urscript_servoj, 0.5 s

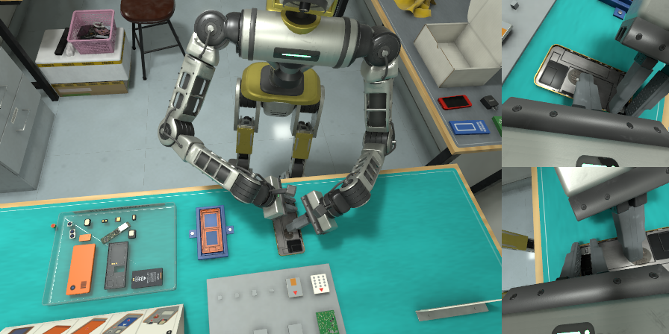R joints 43 22 -54 94 -101 73 -50, 404 42 22, -13 68 -72, 98 20 1, 17. L joints 23 20 -27 102 -125 74 -34, 472 41 17, 28 -66 -69, -92 -38 0, 0. Torso joints 368. Base. Camera 738 -104 840, -48 2 -88, -7 100 6
servoj([0.7431, 0.3795, -0.9463, 1.6402, -1.7561, 1.2756, -0.8732]) # right
rq_move(216) # right
servoj([0.4030, 0.3468, -0.4709, 1.7753, -2.1743, 1.2893, -0.6008]) # left
rq_move(255) # left
set_torso([0.368])
set_base([0.000, 0.000, 0.0000])

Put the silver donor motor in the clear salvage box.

servoj([0.7635, 0.3834, -0.9388, 1.6590, -1.7433, 1.2959, -0.8475]) # right
rq_move(255) # right
servoj([0.4024, 0.3438, -0.4804, 1.7592, -2.1835, 1.2935, -0.6014]) # left
rq_move(254) # left
